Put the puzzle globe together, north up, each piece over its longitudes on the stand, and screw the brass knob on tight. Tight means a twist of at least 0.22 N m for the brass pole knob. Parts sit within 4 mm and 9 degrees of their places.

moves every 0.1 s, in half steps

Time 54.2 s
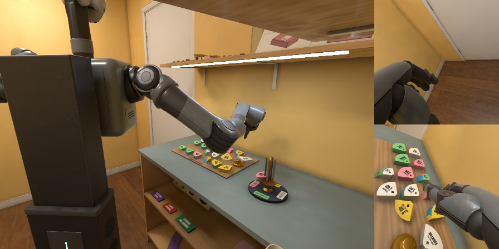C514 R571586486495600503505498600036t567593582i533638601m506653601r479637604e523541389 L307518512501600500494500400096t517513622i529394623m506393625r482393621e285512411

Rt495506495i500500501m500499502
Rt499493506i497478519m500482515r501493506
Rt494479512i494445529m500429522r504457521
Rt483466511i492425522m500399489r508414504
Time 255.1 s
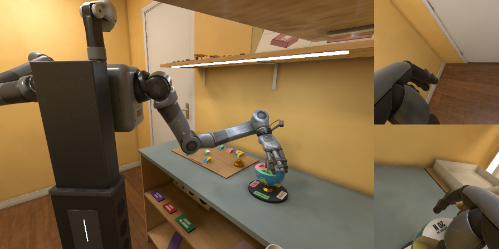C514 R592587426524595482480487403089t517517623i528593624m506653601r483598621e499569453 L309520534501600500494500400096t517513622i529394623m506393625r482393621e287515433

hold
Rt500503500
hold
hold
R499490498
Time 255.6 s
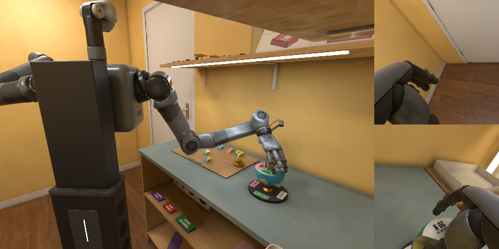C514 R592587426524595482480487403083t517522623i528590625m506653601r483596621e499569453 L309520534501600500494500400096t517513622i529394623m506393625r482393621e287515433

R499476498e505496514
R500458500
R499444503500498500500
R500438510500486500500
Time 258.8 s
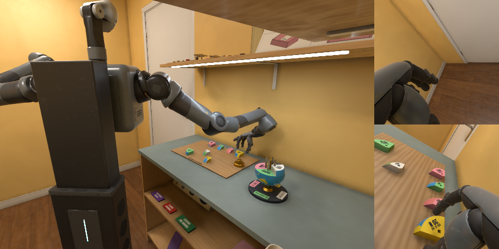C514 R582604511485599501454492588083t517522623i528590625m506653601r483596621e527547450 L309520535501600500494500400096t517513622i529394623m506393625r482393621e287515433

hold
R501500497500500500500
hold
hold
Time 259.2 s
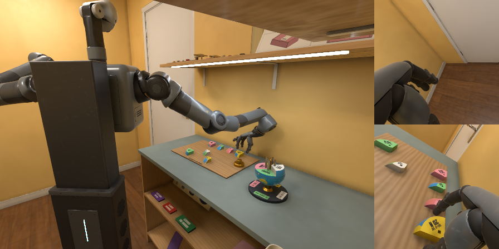C514 R582604511486599501453492588083t517522623i528590625m506653601r483596621e527547451 L309520534501600500494500400096t517513622i529394623m506393625r482393621e287515433

R495506511
R489512520
R485520527
R484526530
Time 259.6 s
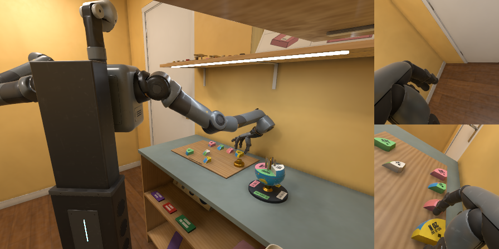C514 R580606515485599501453492588083t517522623i528590625m506653601r483596621e526547453 L309520534501600500494500400096t517513622i529394623m506393625r482393621e287515433

R489530520
R496530508
R498524501
R501516502
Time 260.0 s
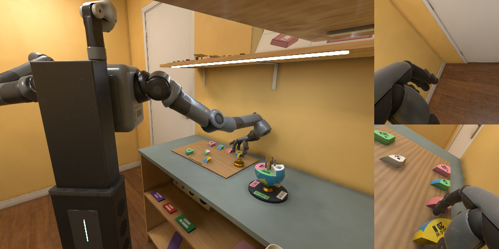C514 R578613518485599501453492588083t517522623i528590625m506653601r483596621e526546457 L309520534501600500494500400096t517513622i529394623m506393625r482393621e287515433

hold
hold
hold
Rt501498500i499491500r501490500
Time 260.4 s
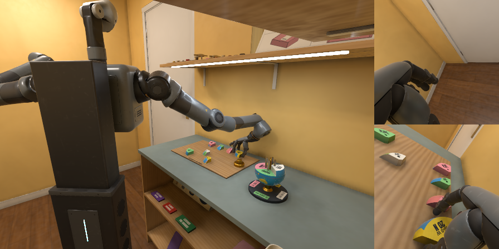C514 R579613518486599501453492588083t517522623i527590625m506653601r483595621e526546458 L309520534501600500494500400096t517513622i529394623m506393625r482393621e287515433

Rt500507500
Rt500511500r501492500
Rt500515500i500497500
Ri500497500
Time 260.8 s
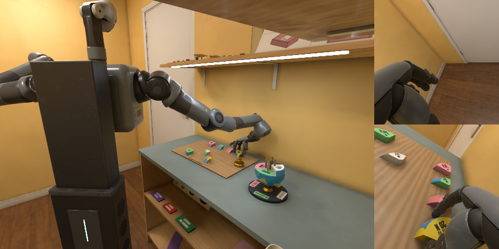C514 R579613518486599501453492588072t516530624i527584625m506653601r484586621e526546458 L309520534501600500494500400096t517513622i529394623m506393625r482393621e287515433

Ri500495500r500497499
Ri499492500r500496499
Rt502506498i499489499r500495498
Rt503506498i499487499
Rt504506499i499486498r500498500
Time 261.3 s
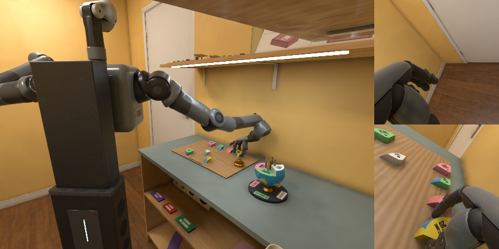C514 R579613518485599501453492588072t517529625i527582625m506653601r484583620e526546458 L309520534501600500494500400096t517513622i529394623m506393625r482393621e287515433

hold
R499502498
hold
hold
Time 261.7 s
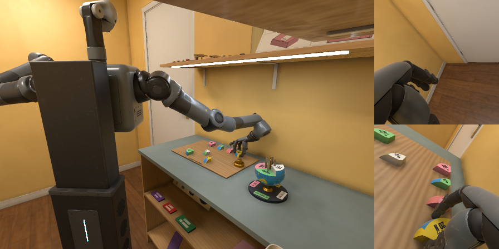C514 R579613518486599501453492588072t518528625i527580624m506653601r484582620e526546458 L309520534501600500494500400096t517513622i529394623m506393625r482393621e287515433

R499504498500506500500
R499504498500512500500
R496504498500520500500
R496506498500526500500
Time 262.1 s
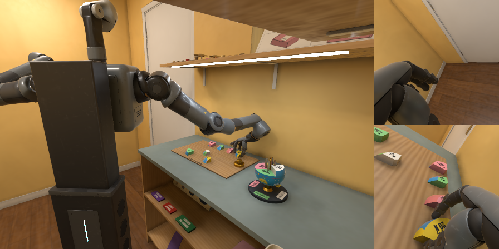C514 R578613518486599502460492592072t518528625i527580624m506653601r484582620e524550453 L309520534501600500494500400096t517513622i529394623m506393625r482393621e287515433

R496506498500522500500
R496506498501516502500
hold
hold
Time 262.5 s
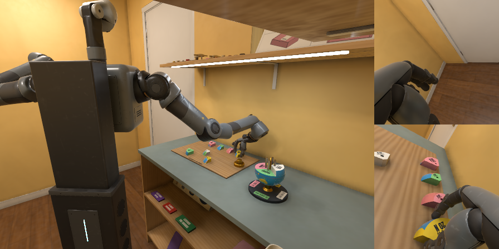C514 R578613518486599504472492596072t518528625i527580624m506653601r484582620e521555449 L309520534501600500494500400096t517513622i529394623m506393625r482393621e287515433

Rt500492500i501508500r499508500
Rt500490498i501515499r499516499
Rt500490499i502516499r499516499
Rt500491499i501511499r499514499
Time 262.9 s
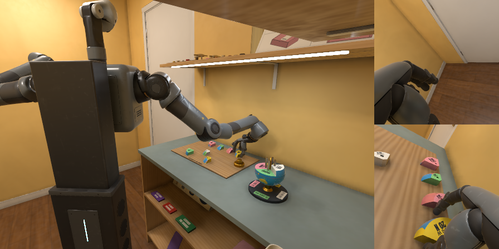C514 R578613518486599504472492596083t518523624i528593624m506653601r483596620e520555449 L309520534501600500494500400096t517513622i529394623m506393625r482393621e287515433

Rt499492499i500499500r500502500
Rt498493499i499494501r500496501
Rt497493499i499493501
Rt497496499r500496501
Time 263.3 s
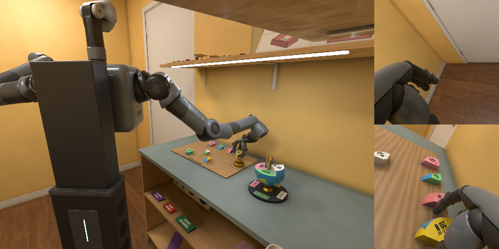C514 R578614518486599504472492596088t517518622i528591624m506653601r483596620e520555449 L309520534501600500494500400096t517513622i529394623m506393625r482393621e287515433

Rt497499498
Rt498501499r500499500
Rt500502499
Rt502503499
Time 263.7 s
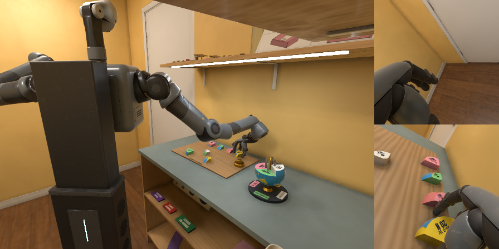C514 R578614518486599504472492596087t515518621i527589624m506653601r483594621e520555449 L309520534501600500494500400096t517513622i529394623m506393625r482393621e287515433

Rt504502503i500501500r500501500
Rt503503503
Rt502504504
Rt502506503
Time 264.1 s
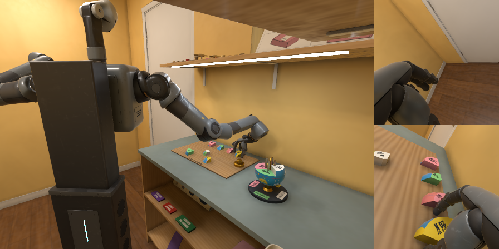C514 R578613518486599504472492596084t517521624i528590624m506653601r483595621e520555449 L309520534501600500494500400096t517513622i529394623m506393625r482393621e287515433

Rt502507502
Rt501505501
Rt501500500
Rt499495499
Rt499491498
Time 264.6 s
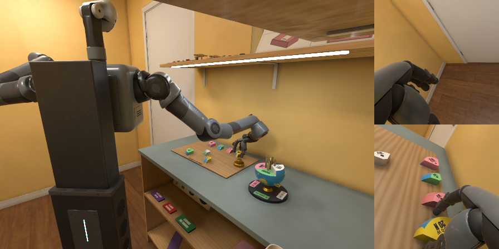C514 R578613517486599504472492596083t517522625i528590624m506653601r483595621e520555448 L309520534501600500494500400096t517513622i529394623m506393625r482393621e287515433

Rt498489497
Rt499493497
Rt499496497
hold
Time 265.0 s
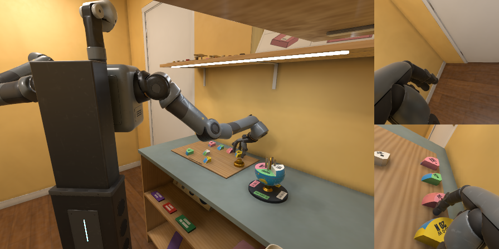C514 R578614518486599504472492596089t516516622i528590624m506653601r483595621e520555449 L309520534501600500494500400096t517513622i529394623m506393625r482393621e287515433

Rt500502501
Rt501506503
hold
Rt501505501
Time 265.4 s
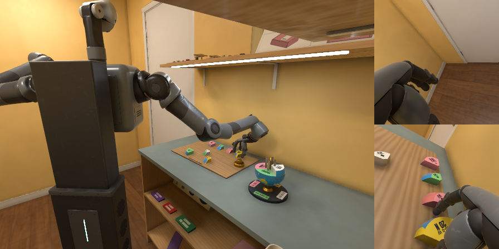C514 R578613517486599504472492596087t516518624i528590624m506653601r483595621e520555449 L309520534501600500494500400096t517513622i529394623m506393625r482393621e287515433

hold
Rt501503500
Rt501502500
R498504501500500500500
hold
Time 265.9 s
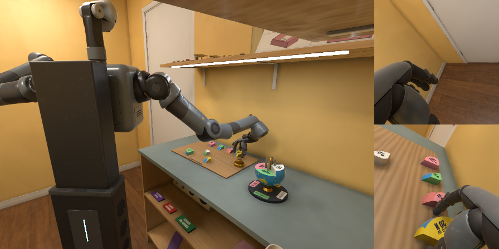C514 R578613517486599504472492596085t517520624i528590624m506653601r483595621e520555448 L309520534501600500494500400096t517513622i529394623m506393625r482393621e287515433

hold
Rt501502500
Rt501504500
Rt501505499
Rt501506499
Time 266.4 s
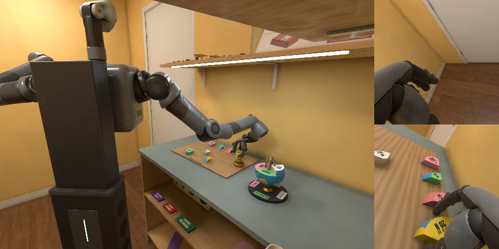C514 R578613517486599504472492596083t517522624i528590624m506653601r483595621e520555448 L309520534501600500494500400096t517513622i529394623m506393625r482393621e287515433

Rt500503500
Rt498497501
hold
Rt498494501
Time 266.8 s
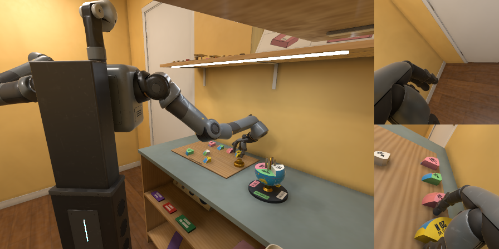C514 R578613518486599504472492596082t517523624i528590624m506653601r483595621e520555448 L309520534501600500494500400096t517513622i529394623m506393625r482393621e287515433

Rt498493501
Rt498491501
Rt498490500
Rt498489500
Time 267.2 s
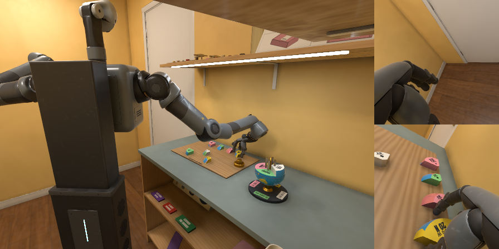C514 R577613518486599504472492596086t516519625i528590624m506653601r483595621e520555449 L309520534501600500494500400096t517513622i529394623m506393625r482393621e287515433

Rt499490500
R503504498499500506500t500494500
R503504498497500509500t502498500
R504506499496498515500t503504500
